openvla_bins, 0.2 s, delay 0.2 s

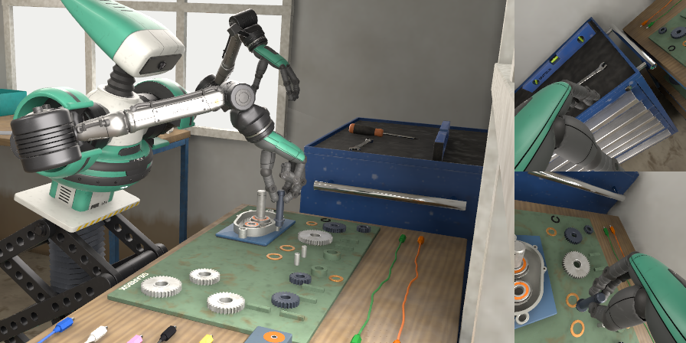R 45 46 1124, -4 97 23, 93 -5 38, 6, tips 15 35 124, 24 57 126, 6 56 125, -10 42 56, -22 42 51. L 42 -214 1601, -5 97 23, -92 -13 37, 96, tips 15 12 123, 21 -106 124, 4 -106 125, -13 -107 122, -28 -104 102. Base. Camera 422, 5 -97 -23

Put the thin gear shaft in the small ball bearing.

114 127 150 128 128 128 0 128 128 128 128 128 128 128 128 128 128 128 128 128 128 128 128 128 128 128 128 128 255 128 128 128 128 128 128 128 128 128 128 128 128 128 128 128 128 128 128
